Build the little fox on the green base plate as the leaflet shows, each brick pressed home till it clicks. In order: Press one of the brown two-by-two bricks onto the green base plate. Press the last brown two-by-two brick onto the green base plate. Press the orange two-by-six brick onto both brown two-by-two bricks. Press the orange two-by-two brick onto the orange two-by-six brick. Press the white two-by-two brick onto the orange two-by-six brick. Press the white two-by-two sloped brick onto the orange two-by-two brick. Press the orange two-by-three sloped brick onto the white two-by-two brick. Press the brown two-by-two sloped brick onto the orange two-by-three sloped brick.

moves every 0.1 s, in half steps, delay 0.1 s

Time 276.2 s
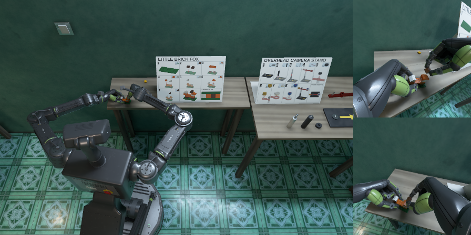C558 R426815496450586507508496600003t517535624i515561625m507544565r490542558l479541552e511777423 L414828497576564492487504401003t516465624i516440625m506455563r490457556l478458550e309796436

R481512492
R491516495
hold
R501504498
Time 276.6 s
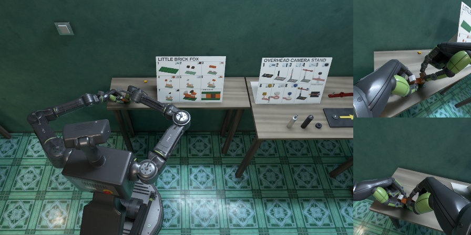C558 R422818495450586507507496600003t517535624i515561625m507544565r490542558l479541552e509778425 L414828497576564492487504401003t516465624i516440625m506455563r490457556l478458550e309796436

Rt501508498i501492498
hold
Rt500509498i501491498m500501499l500501500
Rt500510497i502489497r499501499l500501499
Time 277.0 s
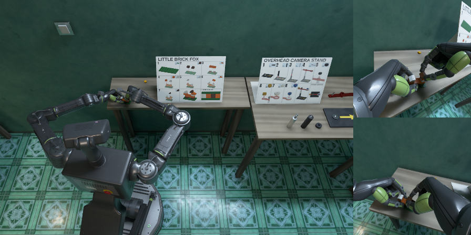C558 R422818495450586507507496600003t518536624i515562625m507544565r490542558l479541552e509778425 L414828497576564492487504401003t516465624i516440625m506455563r490457556l478458550e309796436

Rt500511496i502487496m500501498
Rt500513496i502486496r499501498
Rt500514495i502485495
Rl500500499
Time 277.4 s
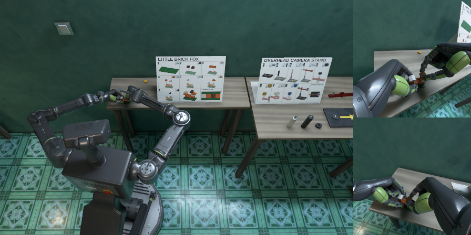C558 R422818495450586507507496600003t517536624i515562626m507545563r490543556l478542552e509778425 L414828497576564492487504401003t516465624i516440625m506455563r490457556l478458550e309796436

R500500497
R497500495
R498502493
R505502494
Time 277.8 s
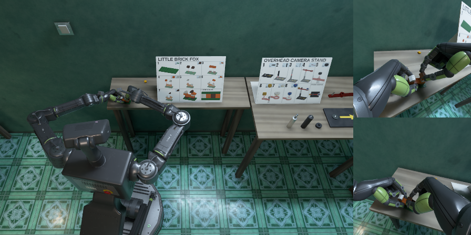C558 R421818495450586507507496600002t517536624i515561626m507545563r489543556l478542551e509778425 L414828497576564492487504401003t516465624i516440625m506455563r490457556l478458550e309796436

R508500496
R500502500
R497502500
R504500498
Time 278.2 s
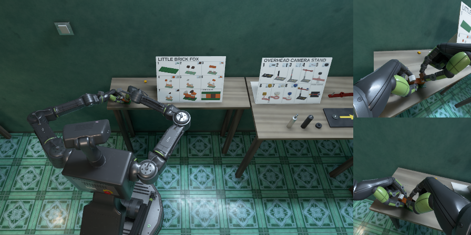C558 R421818495450586507507496600002t517536624i515561626m507545563r489543556l478542551e508779425 L414828497576564492487504401003t516465624i516440625m506455563r490457556l478458550e309796436

R507500498
R500500500
hold
R504500498t500511496i502487496
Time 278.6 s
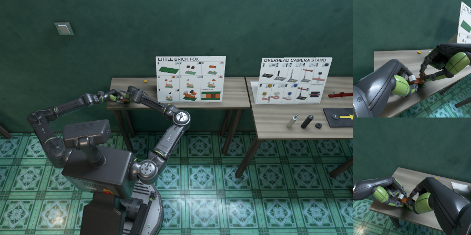C558 R422818495450587507507496600002t517536624i515561626m507545563r489543556l478542551e509779425 L414828497576564492487504401003t516465624i516440625m506455563r490457556l478458550e309796436

Rt499507498i501491498 Lt503487496
R500500500t499506499i501492498r500500501l501500501
Rt499508498i501490497
R503500500t500510497i502489496
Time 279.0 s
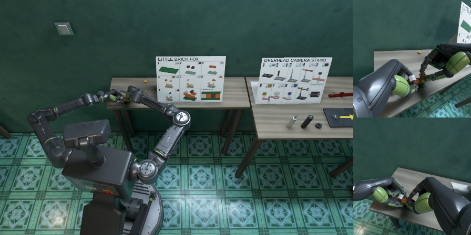C558 R422818495450586507507496600003t517535625i515561626m507545563r490543556l478542551e509779425 L414828497576564492487504401003t516465624i516440625m506455563r490457556l478458550e309796436

R507500498t500512496i502488496r500500499
Rt500514496i502487496l500500499
R504500498t500515495i502485495
hold
Rt500514495
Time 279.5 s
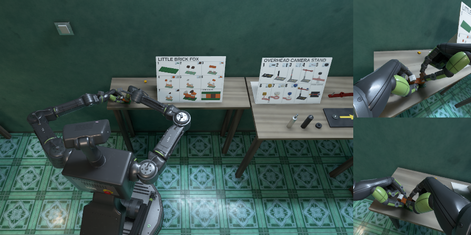C558 R422818495450586507507496600003t517536625i515561625m507545563r490543556l478542551e509779424 L414828497576564492487504401003t517465624i516440625m506455563r490457556l478458550e309796436

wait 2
R503502500t501520492i504480492
R504506498t501523490i504476490
Lt500487496
R503506497
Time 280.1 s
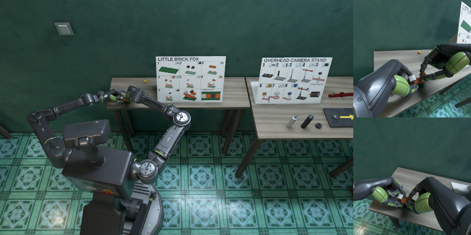C558 R422818495450586507507496600002t518536624i520561626m507545563r490543556l478542551e509779424 L414828497576564492487504401003t517466624i516440625m506455563r490457556l478458550e310796436

R500506497t504522491i492477489
R503508500t510520492i490478489
R503510500t513519492
Rt514520492i500475489
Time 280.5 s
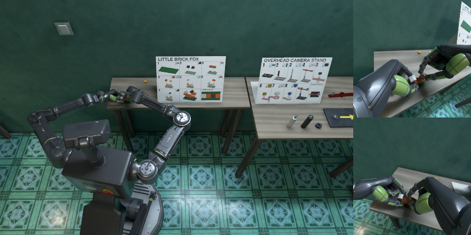C558 R422818495450586508507495600000t510539623i520561626m507545563r490543556l478542551e509780424 L414828497576564493487504401003t517465624i516440625m506455563r490457556l478458550e310796436

hold
hold
Rt504523491i503477490
R501508498
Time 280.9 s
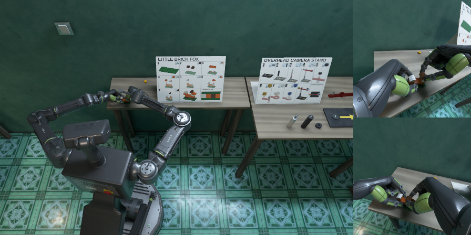C558 R423819495450586508507495600002t519536624i516561625m507545563r490543556l478542551e509780424 L414828497576564493487504401003t516465624i516440625m506455563r490457556l478458550e309796436

hold
R498506499
R493506502
R495504503
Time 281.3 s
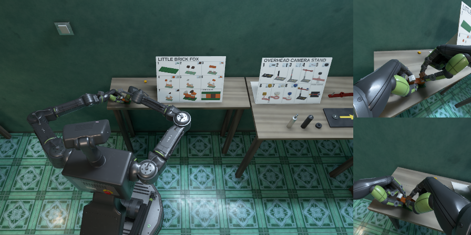C558 R422819495450586508507495600002t519536624i516560625m507545563r490543556l478542551e509780424 L414828497576564492487504401003t516465624i516440625m506455563r490457556l478458550e310796436

R503502500
hold
R498500499
R496500499
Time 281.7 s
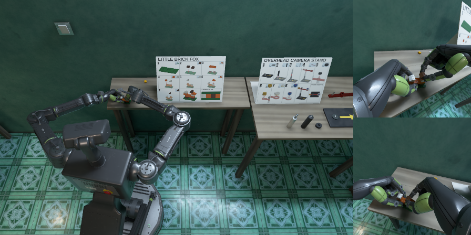C558 R422819495450586507507496600002t519535624i516560625m507545563r490543556l478542551e509780424 L414828497576564493487504401003t515465624i516439625m506455563r490457556l478458550e309796436

R503500497
hold
R497500497
Rt502525490
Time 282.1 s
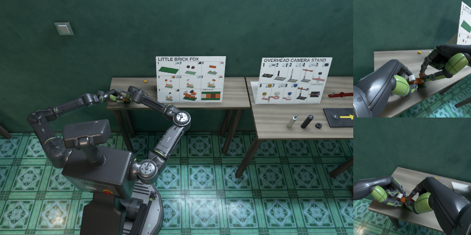C558 R422819495450586507507496600002t519535624i516560625m507545563r490543556l478542551e509780425 L414828497576564492487504401003t515465624i516439625m506455563r490457556l478458550e309796436

R503500497
R504500495 Lt503488496
R497500497
R494500498
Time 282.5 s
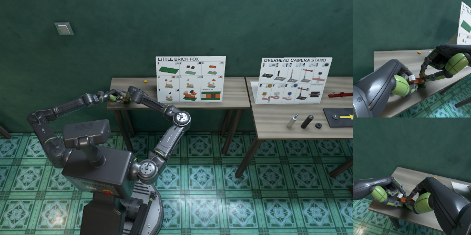C558 R422819495450586507507496600002t518535624i516560625m507545563r490543556l478542551e509780425 L414828497576564492487504401003t516465624i516439625m506455563r490457556l478458550e309796436

R501500496
R504500495
R497500497
R494500498
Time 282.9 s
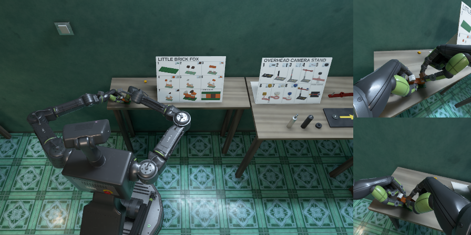C558 R422819495450586507507496600002t518536624i516560625m507545563r490543556l478542551e509780424 L414828497576564492487504401003t516465624i516439625m506455563r490457556l478458550e309796436

R501500496
R504500495
R497500497
R494500498
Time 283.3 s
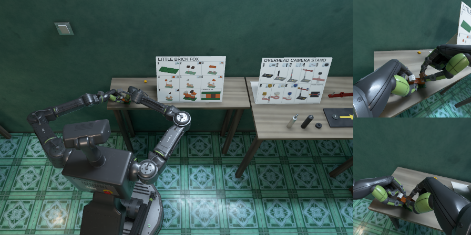C558 R422819495450586507507496600002t518536624i516560625m507545563r490543556l478542551e509780424 L414828497576564492487504401003t516465624i516439625m506455563r490457556l478458550e309796436

R499500494
R505500494
hold
Rt502523490
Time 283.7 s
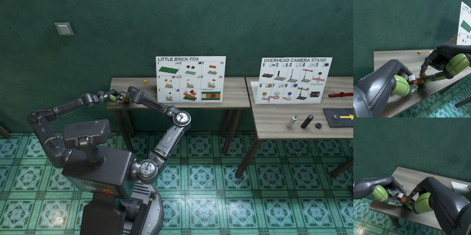C558 R422819494450586507507496600002t518536624i516561625m507545563r490543556l478542551e509780424 L414828497576564492487504401003t516465624i516439625m506455563r490457556l478458550e309796436

hold
hold
R501502498
R501506498
